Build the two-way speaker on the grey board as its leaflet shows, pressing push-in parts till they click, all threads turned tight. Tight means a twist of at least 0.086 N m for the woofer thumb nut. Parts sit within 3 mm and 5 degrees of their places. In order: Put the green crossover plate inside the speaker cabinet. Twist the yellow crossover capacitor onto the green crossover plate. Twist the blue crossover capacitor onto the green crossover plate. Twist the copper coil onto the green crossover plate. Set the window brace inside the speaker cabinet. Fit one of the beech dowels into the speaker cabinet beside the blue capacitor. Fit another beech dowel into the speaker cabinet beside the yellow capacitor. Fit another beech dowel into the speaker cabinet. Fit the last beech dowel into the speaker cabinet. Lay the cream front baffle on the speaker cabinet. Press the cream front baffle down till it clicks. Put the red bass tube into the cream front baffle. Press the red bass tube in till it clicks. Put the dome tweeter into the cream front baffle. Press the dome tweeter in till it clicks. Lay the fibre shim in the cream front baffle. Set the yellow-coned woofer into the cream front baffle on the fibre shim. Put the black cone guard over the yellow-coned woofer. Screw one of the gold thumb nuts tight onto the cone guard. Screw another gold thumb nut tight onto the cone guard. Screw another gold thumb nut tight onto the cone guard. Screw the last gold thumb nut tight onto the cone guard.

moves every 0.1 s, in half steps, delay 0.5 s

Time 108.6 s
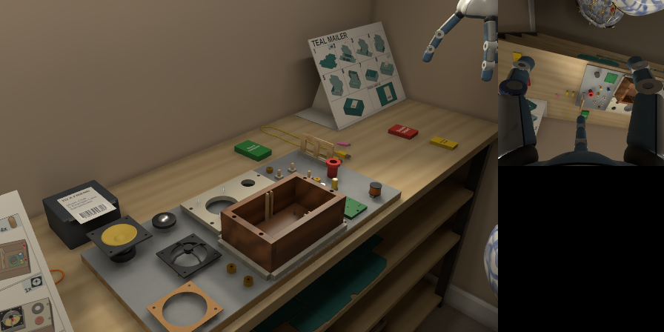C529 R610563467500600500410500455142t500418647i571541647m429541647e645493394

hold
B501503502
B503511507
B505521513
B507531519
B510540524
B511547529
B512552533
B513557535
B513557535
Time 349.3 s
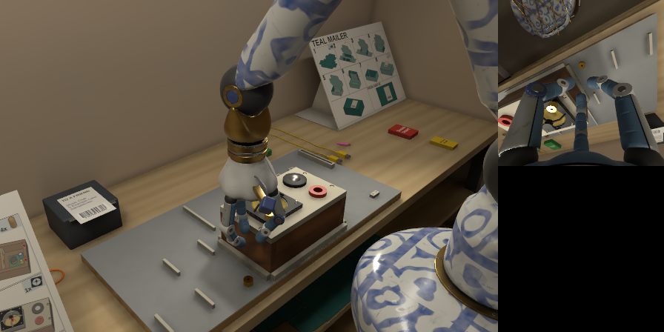C529 R498616394501600500402501519023t500481646i517510647m483510646e541491367

Re499502502
hold
hold
R500510502
R498518500499500502500
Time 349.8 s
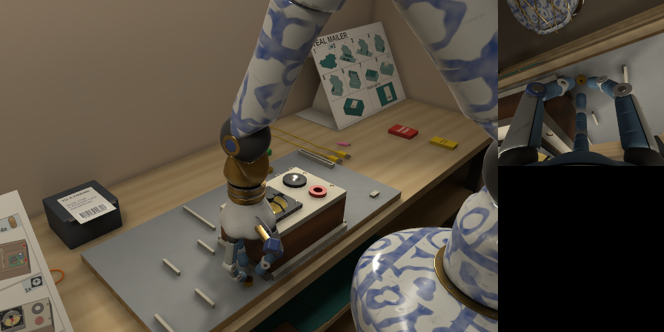C529 R497633394501600500401501512023t500481646i517510647m483510646e529500371

R498520500
R500518502
R500512500
hold
hold
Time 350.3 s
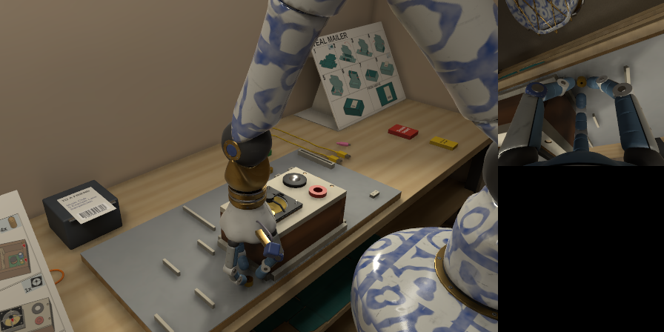C529 R497635394500600500401500512023t500481646i517510647m483510646e528501372

Rt500502500i497498500m502499500
Rt500504500i495497500m503498500
Rt500504500m503498500
Rt500504500i495497499m504498500
Rt500504500i495497499m504498500
Rt500501499i497498498m501499499
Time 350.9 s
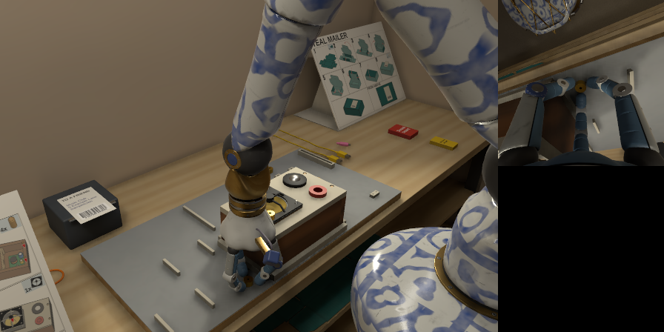C529 R497638394500600500401500512023t500481646i517510647m483510646e527502374

Rt500504497i493496496m506496496
Rt500508496i488493493m510494494
Rt500510495i488493493m512493493
Rt500509496m511494494
hold
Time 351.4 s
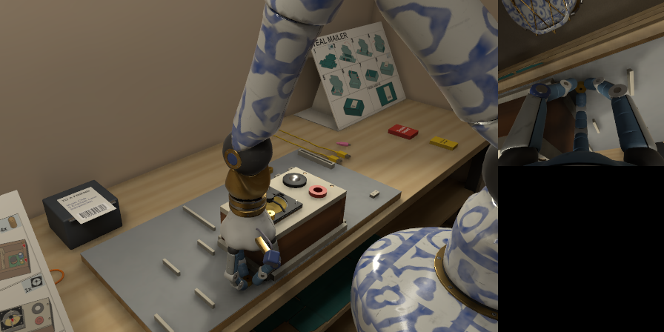C529 R497638394500600500401500512015t500485647i512507647m486508647e527502374

Rm511493494
Ri488495494
hold
hold
R500488500
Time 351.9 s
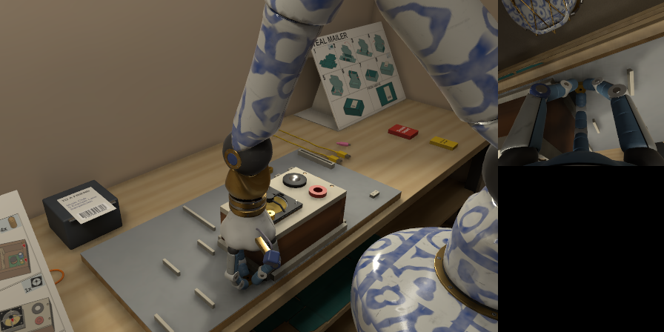C529 R497638394500600500401500512012t500486646i511506646m487508646e527502374

R500472500
R500442500
R500418500
R502404501500496500500
R502400508500488500500
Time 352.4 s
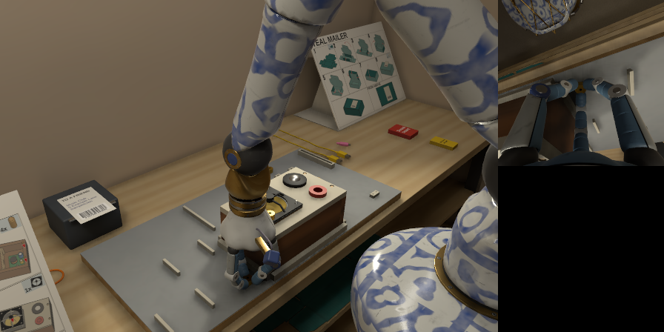C529 R497637394500600500401500512012t500486646i511506646m487508646e527502374

R505402521500468500500
R509406537500448498500
R512420550501428498500
R515434560502412500500
R516444564500406500500e523494511
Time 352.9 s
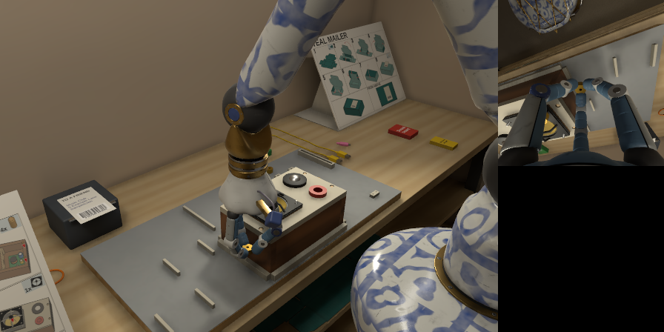C529 R497618394499600500400499510012t500486646i511506646m487508646e539493369

R516452566500404498500
R516456564502404500500
R516458564502404500500
R517462562502406500500
R515474562502408500500
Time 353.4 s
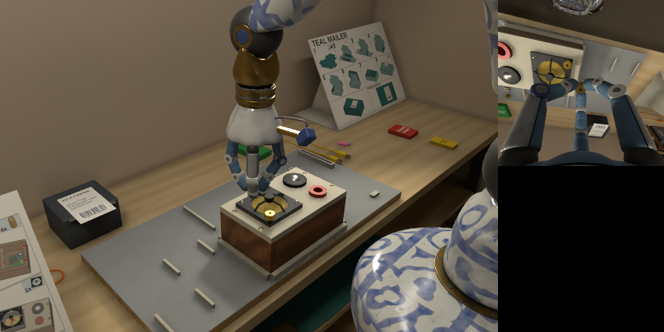C529 R501594408499600500418499443012t500486646i511506646m487508646e556485370

R515500560500410500500
R514532556500418500500
R509566535502448500500
R505588513502476500500i488496494
R502586501
